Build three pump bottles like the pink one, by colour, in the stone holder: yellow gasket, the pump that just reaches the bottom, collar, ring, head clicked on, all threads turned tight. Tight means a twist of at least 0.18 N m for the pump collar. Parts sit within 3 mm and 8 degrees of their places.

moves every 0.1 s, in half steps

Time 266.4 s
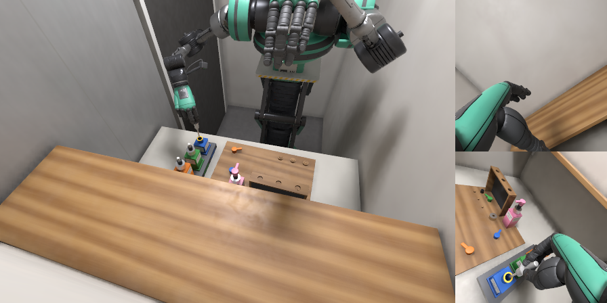C552 R456659418504600498522498402001t515538624i524555626m506554625r490542560l478540554e448634522 L519558349485587452525550583096t515512623i521394624m504394625r487393622l472396602e597586396

R502518499
R500522500
R500528500
R500534500
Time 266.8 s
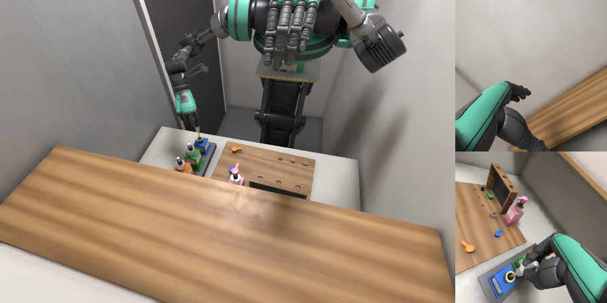C552 R456664417504600499522498402001t515538624i524555626m506554625r490542560l478540554e449635523 L519558349485587452525550583096t515512623i521394624m504394625r487393622l472396602e597586396

R500538500t499506498i499496498m500498499r500500499
R501538502
R500532500
R500526500
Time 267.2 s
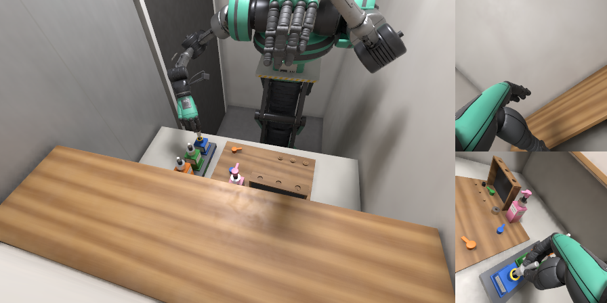C552 R456671417504600499522498402001t513538624i524554625m506555625r490541559l478540553e451637524 L519558349485587452525550583096t515512623i521394624m504394625r487393622l472396602e597586396

R502524499
R501526502
R500526500
R500526500
